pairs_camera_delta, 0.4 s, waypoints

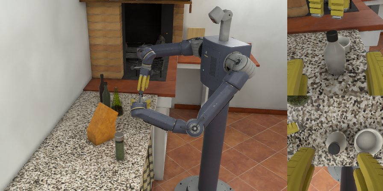R -7 -49 1939, -16 92 36, 29 -30 91, 65. L -19 47 1898, 6 -19 98, 100 2 -6, 91. Camera 932, 0 -91 -42

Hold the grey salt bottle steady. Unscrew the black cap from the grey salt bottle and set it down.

R: position x=-5 y=+18 z=+8 rotation rx=-2.8 ry=+38.1 rz=+10.8 grip=-15 | L: position x=+0 y=+5 z=+36 grip=-8
